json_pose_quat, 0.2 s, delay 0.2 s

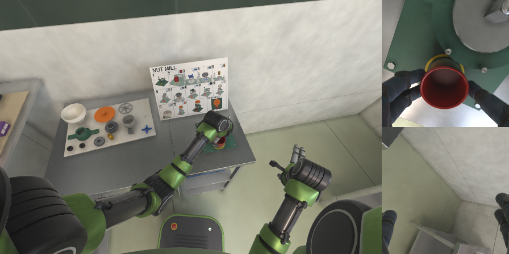R 388 -392 141, 69 -38 -62, 55 -30 78, 126, tips 0 -75 146, 12 74 147, -12 74 147. L 529 -120 46, -1 1 -100, 60 -80 -2, 49, tips 0 33 145, 12 -33 146, -12 -33 146. Base. Camera 103 3 813, 54 4 -84, 7 -100 0
{"right": {"position": [0.388, -0.392, 0.141], "rotation": [0.374, 0.775, 0.459, 0.221], "gripper": 0.126, "thumb": [0.000, -0.075, 0.146], "index": [0.012, 0.074, 0.147], "middle": [-0.012, 0.074, 0.147]}, "left": {"position": [0.529, -0.120, 0.046], "rotation": [0.008, -0.948, -0.319, 0.002], "gripper": 0.049, "thumb": [0.000, 0.033, 0.145], "index": [0.012, -0.033, 0.146], "middle": [-0.012, -0.033, 0.146]}, "base": [0.000, 0.000, 0.000]}

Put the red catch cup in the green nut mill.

{"left": {"position": [0.529, -0.120, 0.045], "gripper": 0.057, "thumb": [0.000, 0.038, 0.145], "index": [0.012, -0.038, 0.147], "middle": [-0.012, -0.037, 0.147]}}
